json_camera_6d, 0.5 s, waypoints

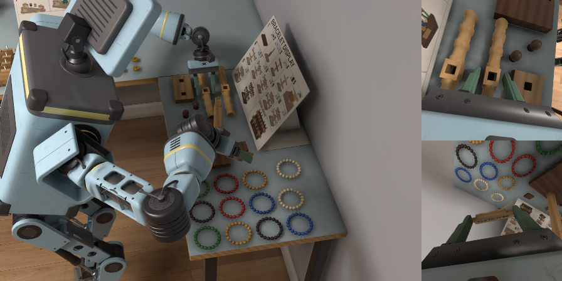R 73 42 1650, 57 34 75, -72 -22 65, 89. L -19 -188 2144, 9 96 25, -98 12 -13, 49. Base. Camera 1481, 1 -67 -74
{"right": {"position": [0.073, 0.042, 1.650], "rotation": [-0.387, 0.914, -0.120, -0.723, -0.221, 0.654], "gripper": 0.089}, "left": {"position": [-0.019, -0.188, 2.144], "rotation": [0.160, 0.238, -0.958, -0.983, 0.125, -0.133], "gripper": 0.049}, "base": [0.000, 0.000, 0.000]}

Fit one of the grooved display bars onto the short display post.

{"right": {"position": [0.073, 0.042, 1.650], "rotation": [-0.387, 0.914, -0.120, -0.723, -0.221, 0.654], "gripper": 0.080}, "left": {"position": [-0.020, -0.182, 2.150], "rotation": [0.154, 0.244, -0.957, -0.984, 0.122, -0.128], "gripper": 0.049}, "base": [0.000, 0.000, 0.000]}
